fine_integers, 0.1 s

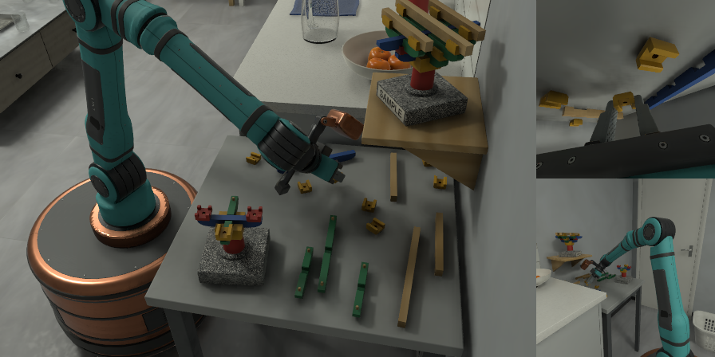R 733 -204 40, 43 52 -74, -79 61 -2, 27. Base. Camera 762 -1138 805, -15 76 -64, 99 14 -7
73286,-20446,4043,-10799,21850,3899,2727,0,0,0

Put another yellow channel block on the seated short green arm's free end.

68187,-23271,8132,-12457,21319,4426,44,5,3,0
